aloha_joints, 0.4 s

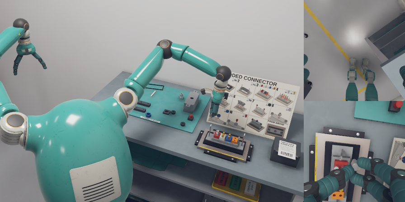R joints 151 82 68 96 63 82 67, -61 -656 165, 9 -2 -100, 76 -64 8, 0, tips 0 -9 144, 12 12 147, -12 0 144. L joints 128 45 -73 64 -73 109 -39, 553 98 273, 0 0 -100, 0 -100 0, 126, tips 0 75 145, 12 -74 147, -12 -74 147. Torso joints 435. Base. Camera -999 208 1031, 73 -40 -55, -46 -89 4
[2.237, 0.786, -1.274, 1.114, -1.269, 1.897, -0.686, 1.00, 0.000, 0.075, 0.145, 0.012, -0.074, 0.147, -0.012, -0.074, 0.147, 2.637, 1.425, 1.185, 1.681, 1.093, 1.440, 1.178, 0.00, 0.000, -0.009, 0.144, 0.012, 0.012, 0.147, -0.012, 0.000, 0.144, 0.435, 0.000, 0.000, 0.000]

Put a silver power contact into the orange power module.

[2.234, 0.785, -1.275, 1.113, -1.270, 1.895, -0.688, 1.00, 0.000, 0.075, 0.145, 0.012, -0.074, 0.147, -0.012, -0.074, 0.147, 2.620, 1.774, 1.035, 1.347, 1.277, 1.595, 1.149, 0.00, 0.000, 0.000, 0.141, 0.012, -0.003, 0.141, -0.012, -0.002, 0.142, 0.435, 0.000, 0.000, 0.000]
